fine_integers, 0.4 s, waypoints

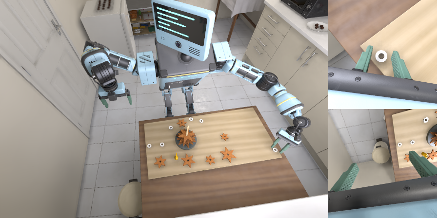R 392 -407 1152, 0 0 -100, 0 100 0, 110. L 646 487 800, 38 -48 -79, -77 -63 1, 42. Base. Camera 899 -219 1769, -57 4 -82, 14 99 -5
39188,-40687,115223,0,31410,-1,11000,64627,48688,80021,24700,-11661,8335,4160,0,0,0

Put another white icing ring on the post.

39191,-40692,115222,-1,31410,0,11000,64557,48728,78570,24704,-11656,8347,4160,-3,-1,0
